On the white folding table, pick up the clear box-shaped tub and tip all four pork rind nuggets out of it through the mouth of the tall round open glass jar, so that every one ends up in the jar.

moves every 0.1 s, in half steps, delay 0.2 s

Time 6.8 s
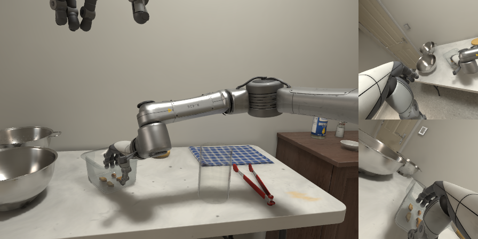C512 R451587432474593527435463566060t512513634i525591635m506588635r489588631e562521425 L477486335500600500583500445104t509510633i525388635m506387635r489387631e472461242

Rt501509500i500489500m500495500r500495500
Rt500502500i500495500m500495500r500495500
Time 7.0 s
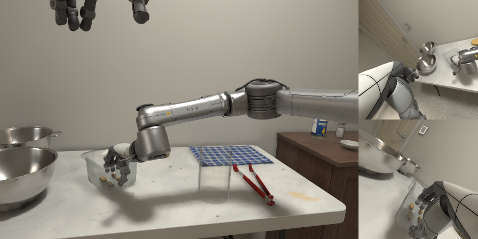C512 R451588432474593527435463566046t514520634i525584635m506581635r489581631e562522425 L477486334500600500583500445104t509510633i525388635m506387635r489387631e472461242

R502498499t500502500i500496500m500495500r500495500
Rt500502500i500496500m500495500r500495500
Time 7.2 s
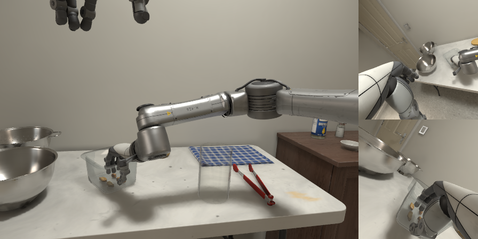C512 R451588432474593527435462566036t514525634i525577635m506577635r489578631e562522425 L478486334500600500583500445104t509510633i525388635m506387635r489387631e472461242

Rt500503500i500496500m500495500r500495500
Rt501504500i500495500m500495500r500495500
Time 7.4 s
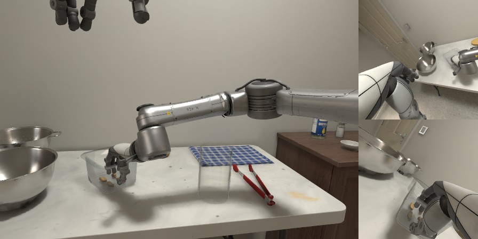C512 R451588432474593527435462566033t514525634i525576635m506573635r489574631e562522425 L477486334500600500583500445104t509510633i525388635m506387635r489387631e472461242

Rt501504500i500496500m500495500r500495500
Rt501504500i500495500m500495500r500495500
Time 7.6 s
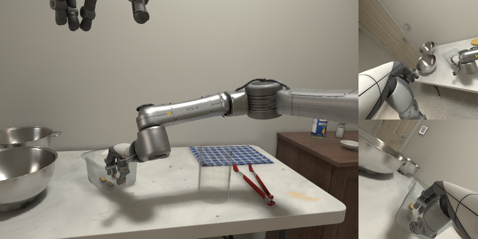C512 R451588432474593527435462566028t515527634i525573635m506571635r489571631e562522425 L477486334500600500583500445104t509510633i525388635m506387635r489387631e472461242

Rt501504500i500495500m500495500r500495500
Rt501504500i500495500m500495500r500495500
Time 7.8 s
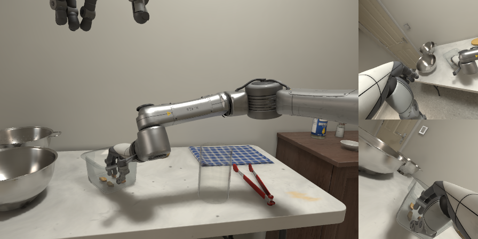C512 R451588432474593527435462566023t515530634i525570635m506567635r489568631e562522425 L477486334500600500583500445104t509510633i525388635m506387635r489387631e472461242

Rt501504500i500495500m500495500r500495500
Rt500499500i500495500m500495500r500495500
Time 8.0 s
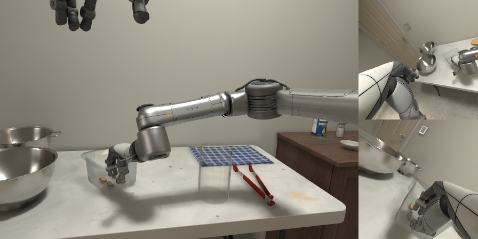C512 R451588432474593527435462566017t515532634i525567635m506564636r489565631e562522425 L477486334500600500583500445104t509510633i525388635m506387635r489387631e472461242

Ri500495500m500495500r500495500
Ri500495500m500495500r500495500
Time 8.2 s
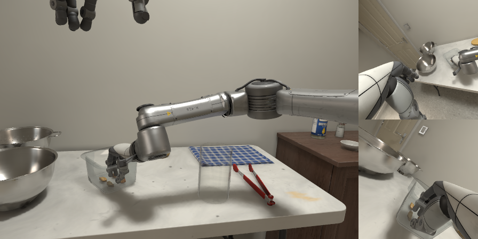C512 R451588432474593527435462566013t516533634i525564635m506561636r489562631e562522425 L477486334500600500583500445104t509510633i525388635m506387635r489387631e472461242

Ri500495500r500496500
Rt500501500i500496500m500499500
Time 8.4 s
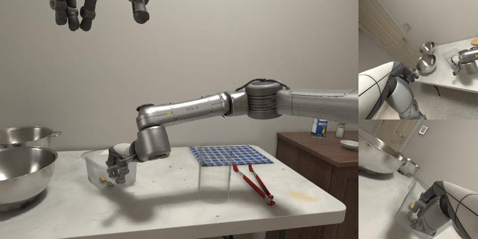C512 R451588432474593527435462566011t515532634i525561636m506558636r489558632e562522425 L477486334500600500583500445104t509510633i525388635m506387635r489387631e472461242

Rt501507499i500497499m500498499
R502498499t500503500i500498500m500499500
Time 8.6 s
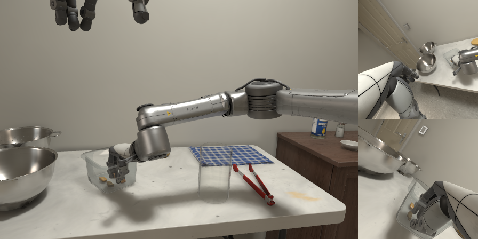C512 R451588432474593527435462566009t515531634i525558636m506555636r489556632e562522425 L477486334500600500583500445104t509510633i525388635m506387635r489387631e472461242

hold
Rt500506499i499497499m500498499r500497500
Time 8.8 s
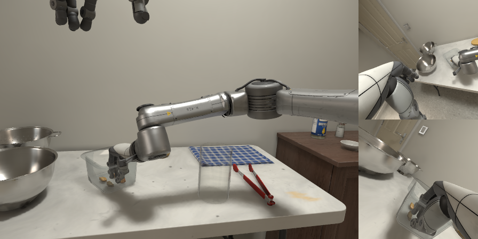C512 R451588432474593527435462566005t516534634i525556635m506555635r489555632e562522425 L477486334500600500583500445104t509510633i525388635m506387635r489387631e472461242

Rt501515496i498491497m500496498r499500500
Rt502521493i498489495m500494497r500497500
Rt502518494r500496498
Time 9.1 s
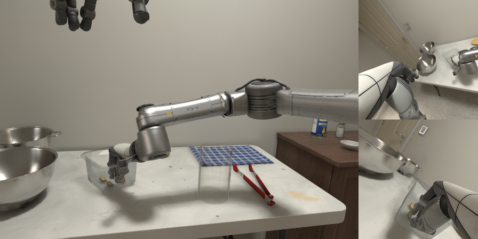C512 R451588432474593527435462566003t516535634i524555635m506554635r489555632e562522425 L477486334500600500583500445104t509510633i525388635m506387635r489387631e472461242

Rt501518494i498490496m499494497
Rt501518494r500495498
Rt501518493r500496498
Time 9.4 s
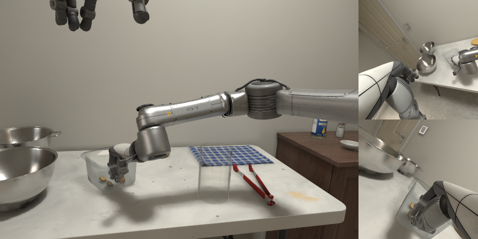C512 R451588432474593527435463566000t516538634i525552635m507553635r489554632e562522425 L477486334500600500583500445104t509510633i525388635m506387635r489387631e472461242

Rt501519494
Rt501519494
R504496499t501519494m500495498
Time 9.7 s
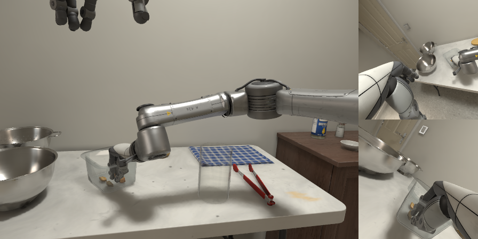C512 R451588432474593527435463566000t516537634i525552635m506552635r488553631e562522425 L477486334500600500583500445104t509510633i525388635m506387635r489387631e472461242

R504494499t501519493
Rt501519493
Rt501519493
Rt501519493
Rt501519493
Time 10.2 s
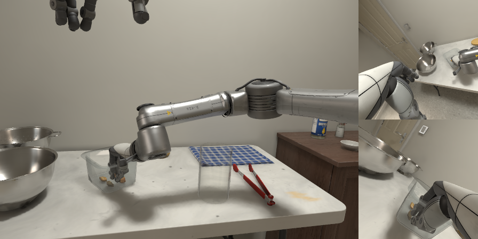C512 R451588432474593526435463566000t516538634i525552635m506552635r488553631e562522425 L477486335500600500583500445104t509510633i525388635m506387635r489387631e472461242

R502488499t501519493
R502478499t501519493
R503458497t501519493
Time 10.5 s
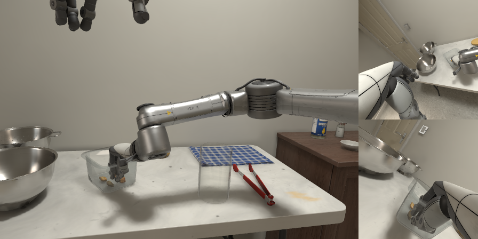C512 R451588432474593526435463566000t516538634i525552635m506552635r488553631e562522425 L477486335500600500583500445104t509510633i525388635m506387635r489387631e472461242

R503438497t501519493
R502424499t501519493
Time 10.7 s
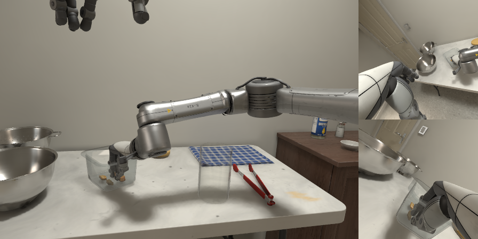C512 R451586432474593526435463566000t516537634i525552635m506552635r488553631e562521425 L477486335500600500583500445104t509510633i525388635m506387635r489387631e472461242

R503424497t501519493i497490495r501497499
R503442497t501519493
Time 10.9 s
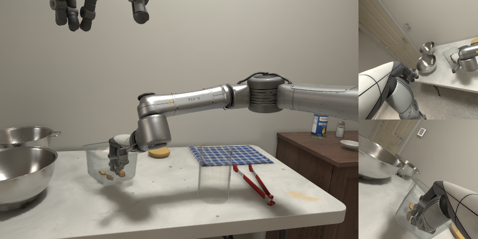C512 R451579432474593526435463566000t516537634i525552635m506552635r488553631e563517426 L477486335500600500583500445104t509510633i525388635m506387635r489387631e472461242

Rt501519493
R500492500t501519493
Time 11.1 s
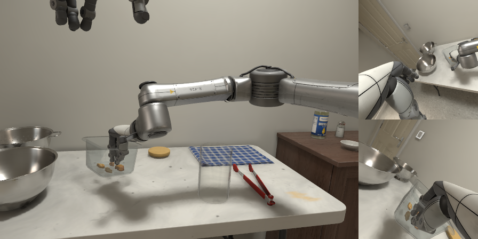C512 R452572432474593526435463566000t516537634i525552635m506552635r489553632e564513426 L478486334500600500583500445104t509510633i525388635m506387635r489387631e472461242

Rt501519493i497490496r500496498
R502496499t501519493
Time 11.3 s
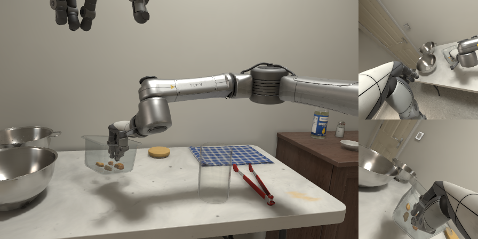C512 R452570432474593526435463566000t516537634i525552635m506552635r489554632e564511426 L478486334500600500583500445104t509510633i525388635m506387635r489387631e472461242

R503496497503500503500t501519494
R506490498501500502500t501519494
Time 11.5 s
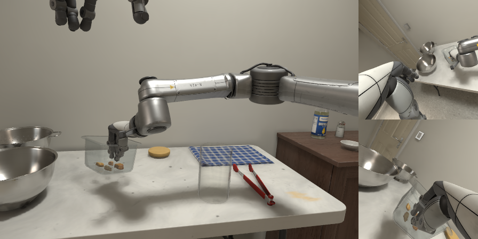C512 R451570432474593526435463566000t516537634i525552635m506552635r489553632e564512426 L477486335500600500583500445104t509510633i525388635m506387635r489387631e472461242

R518474496496500499500t501519493
R531452493489500498500t501520493
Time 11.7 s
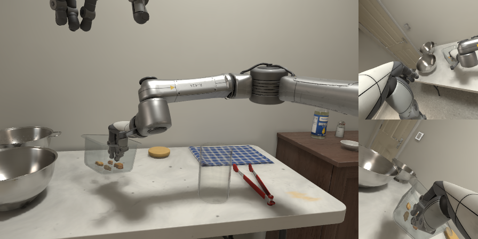C512 R451570432473593527435462566000t516537634i525552635m506552635r489553632e564512426 L477486335500600500583500445104t509510633i525388635m506387635r489387631e472461242

R548430487482500498500t501520493
R560416484475500496500t501519493
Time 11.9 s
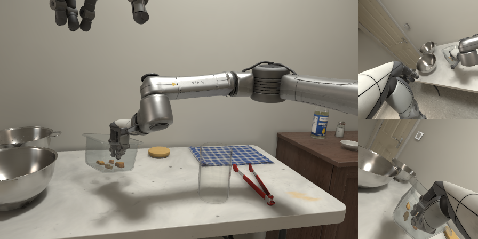C512 R453568431474594524435465567000t516537634i525552635m506552635r489553632e565510427 L477486335500600500583500445104t509510633i525388635m506387635r489387631e472461242

R568412483473500495500t501520493
R570416483471500496500t501519493
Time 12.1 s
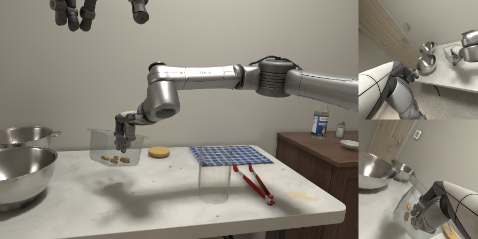C512 R459560430475595517435470570000t516537634i525552635m506552635r489553632e570507429 L477486335500600500583500445104t509510633i525388635m506387635r489387631e472461242

R572420482471498496500t501519493
R577422483468496495500t501519493
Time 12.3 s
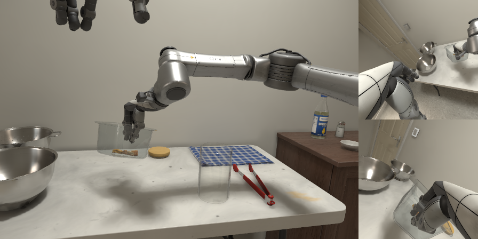C512 R466552428476597507434479572000t516537634i526552635m506552635r489553632e576502432 L478486334500600500583500445104t509510633i525388635m506387635r489387631e472461242

R579426482466496493500t501519493
R580430481462494495500t502519493
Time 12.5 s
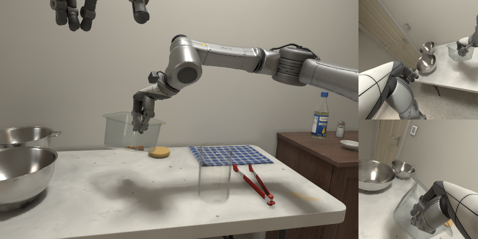C512 R473544425478597497433487574000t516537634i526552635m506552635r489553632e584499434 L477486335500600500583500445104t509510633i525388635m506387635r489387631e472461242

R579438484463494497500t502519493i496489495
R576444487463494499500t502519493
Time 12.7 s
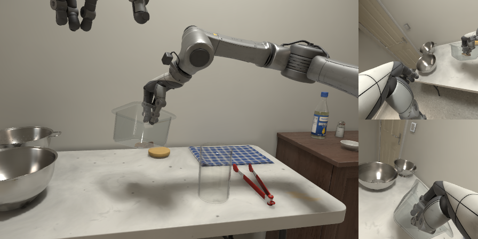C512 R481537423480597484432498574000t516537634i526552635m506552635r489553631e591496436 L478486335500600500583500445104t509510633i525388635m506387635r489387631e472461242

R570450487464492500500t502519493
R566458489462492501500t501519493r500499499
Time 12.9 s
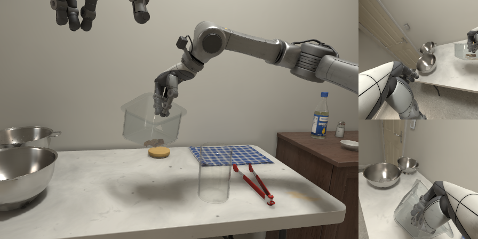C512 R489531421481594471431508572000t516537634i525552635m506552635r489552631e599495438 L478486335500600500583500445104t509510633i525388635m506387635r489387631e472461242

R565464491463494503500t501519494
R566466493461494504500t501519494
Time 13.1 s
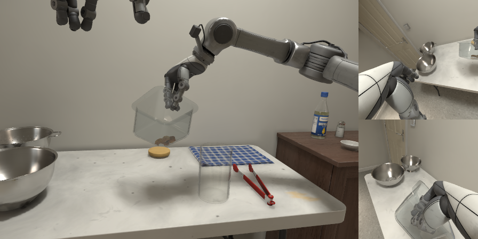C512 R496526419481589459429517568000t516538634i524553635m506551635r489551631e606496439 L478486335500600500583500445104t509510633i525388635m506387635r489387631e472461242

R566468493461494504500t501519493
R566472493462494506500t501518493
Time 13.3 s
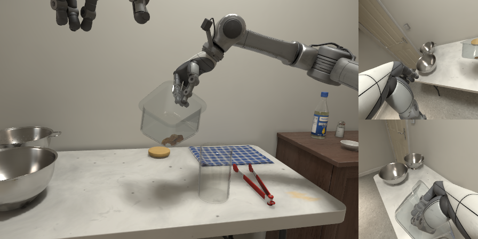C512 R503523418481583447428525564000t516538634i524553635m506552635r489552630e613497440 L478486335500600500583500445104t509510633i525388635m506387635r489387631e472461242

R566478493463494505500t501518493
R566480493462496506500t501518493
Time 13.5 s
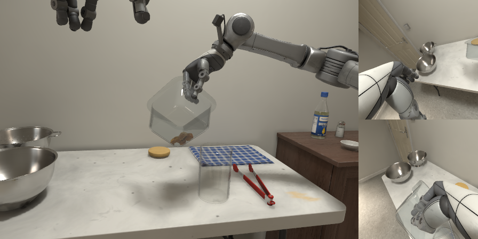C512 R510520417481574436426532559000t517538634i524553635m506552635r489551630e620499440 L478486335500600500583500445104t509510633i525388635m506387635r489387631e472461242

R567482490462496506500t501518493
R567486492462496507500t501518494
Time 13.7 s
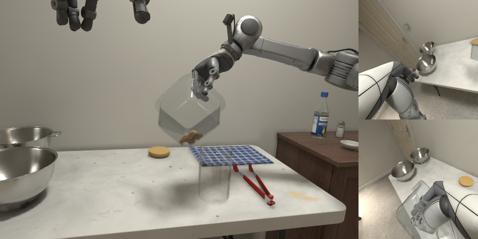C512 R516517416481565426424538553000t517538634i524553635m506551635r489551630e627501440 L478486335500600500583500445104t509510633i525388635m506387635r489387631e472461242

R569492492462498507500t501518494
R567496492462498507500t501518494
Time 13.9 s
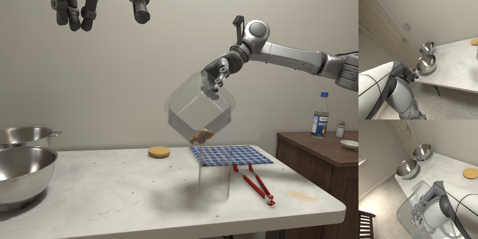C512 R523515415481554418423543547000t517538633i524554635m506551635r489551630e635502439 L478486335500600500583500445104t509510633i525388635m506387635r489387631e472461242

R555498493470500505500t501518494i497486494
R539498496478500504500t501518494
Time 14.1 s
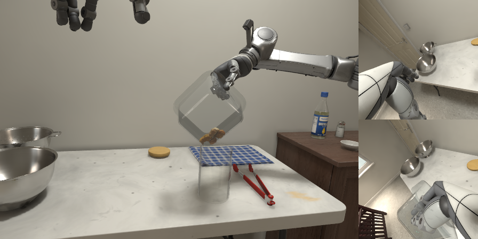C512 R530515414479542412421547541000t517538634i524554635m506551635r489551630e643503437 L478486335500600500583500445104t509510633i525388635m506387635r489387631e472461242

R520498497488500502500t501517494
Rt500517494
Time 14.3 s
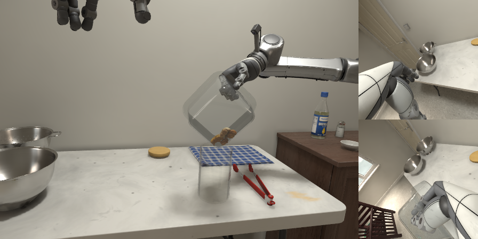C512 R535514413479533408421549536000t517539634i523555636m506551634r489551630e650502434 L478486335500600500583500445104t509510633i525388635m506387635r489387631e472461242

Rt500517494m500498499
Rt500517494
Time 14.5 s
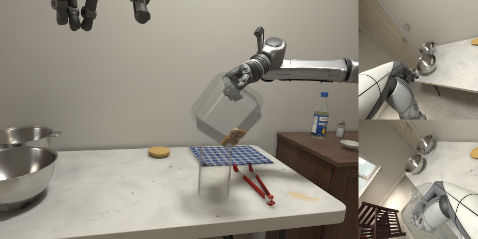C512 R537514413478530407420549534000t517539634i521556636m506550634r489551630e653502433 L478486335500600500583500445104t509510633i525388635m506387635r489387631e472461242

R502498495497500499500t500517494
Rt500517494
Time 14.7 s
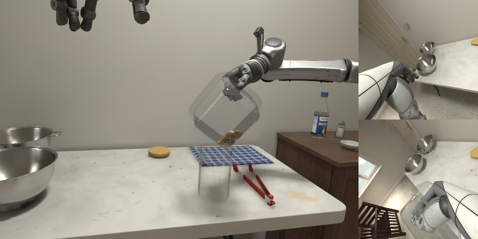C512 R537514413479530407420550534000t517539634i521555636m506551634r489551630e653502433 L478486335500600500583500445104t509510633i525388635m506387635r489387631e472461242

R503498501496500501500t499517494
R503498508491498505500t499517494
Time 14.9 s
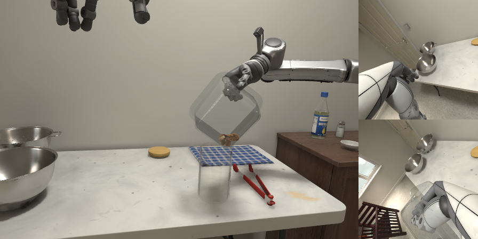C512 R537514413479529407421550534000t517539634i521555636m506551634r489551630e653502433 L478486335500600500583500445104t509510633i525388635m506387635r489387631e472461242

R505502513484498508500t499517494
R505504519478498510500t499517494e499524504
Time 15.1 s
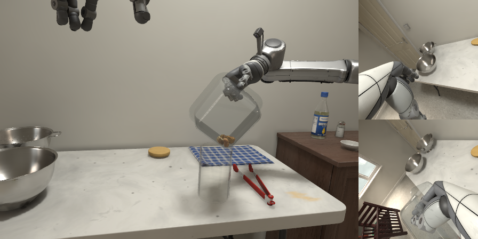C512 R537514414479527406420550533000t517539634i521555636m506551634r489551630e653502433 L478486335500600500583500445104t509510633i525388635m506387635r489387631e472461242

R506506521474496512500t499517494e496526506
R506506521473496514500t498517494m500498499
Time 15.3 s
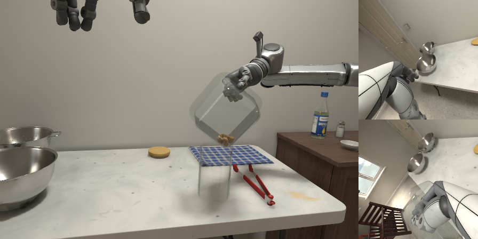C512 R537515415479521404418550529000t517539634i521555636m506551634r489551630e653503433 L478486335500600500583500445104t509510633i525388635m506387635r489387631e472461242

R506506521473498514500t498517494i500484493
R506504521473498512500t498517494
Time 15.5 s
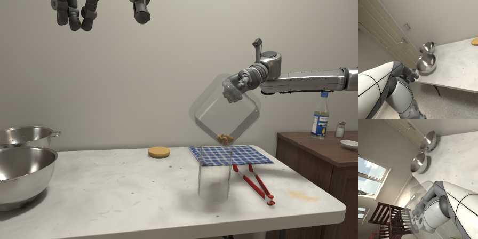C512 R538515418480511403416549523000t517539634i521555636m506551634r489551630e653506433 L478486335500600500583500445104t509510633i525388635m506387635r489387631e472461242

R503502514478498510500t498517494i498486494
R502500506t498517494
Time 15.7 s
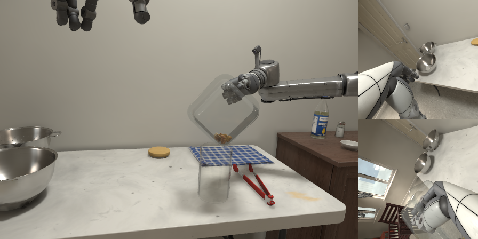C512 R539515421480500402413547518000t517538634i526554636m507551634r489551630e653509434 L478486335500600500583500445104t509510633i525388635m506387635r489387631e472461242

Rt498517494m499495498r500498499
Rt498517494i497486494m499497499
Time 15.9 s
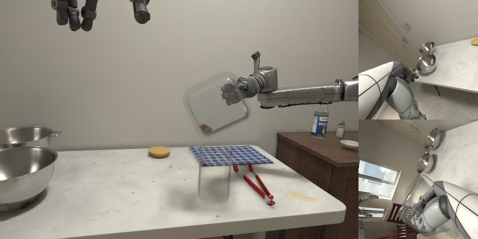C512 R539516422481493402412545514000t517538634i526553635m507552635r489552630e653512434 L478486335500600500583500445104t509510633i525388635m506387635r489387631e472461242

Rt498517494m500499500
Rt498517494i496484493
